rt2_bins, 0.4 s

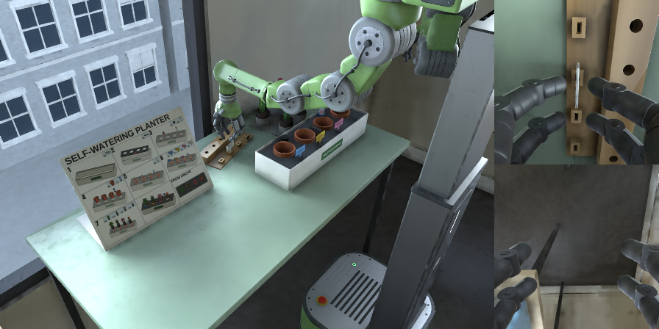R 250 -569 1057, -1 -1 -100, 100 0 -1, 77, tips 18 -46 147, 18 47 147, -18 47 147, -18 -47 147. L 610 177 895, -1 0 -100, 97 24 -1, 18, tips 19 17 146, 18 -17 146, -18 -16 146, -18 17 146. Base. Camera -309 1069 1744, 54 -58 -61, -73 -68 0

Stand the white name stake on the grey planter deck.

0 128 128 128 128 128 128 99 128 128 128 128 128 128 128 128 128 128 128 128 129 129 124 128 128 128 219 128 128 128 128 128 128 128 128 128 128 128 128 128 128 128
